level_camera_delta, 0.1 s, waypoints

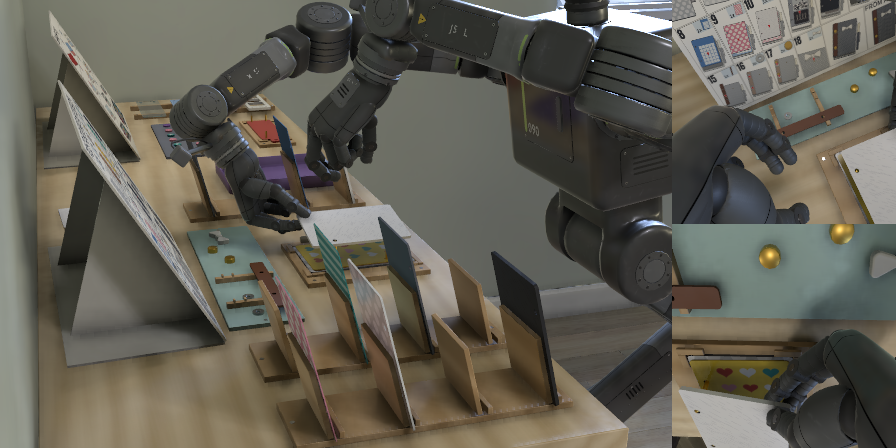R -55 477 1392, 92 24 -31, -17 96 23, 0, tips 15 39 124, 24 52 125, 6 52 125, -10 43 56, -22 41 51. L 15 346 1231, 18 89 41, 90 -31 29, 34, tips 15 -23 124, 24 -71 125, 7 -71 125, -10 -40 66, -21 -39 59. Base. Camera 531, 0 33 94, 100 0 0

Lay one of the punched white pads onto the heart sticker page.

R500503501501500501500t506536479i495481490m499480486r500500500l500500500 L500500500500500500501t500501500i500500500m500500500l499500499 B500500500
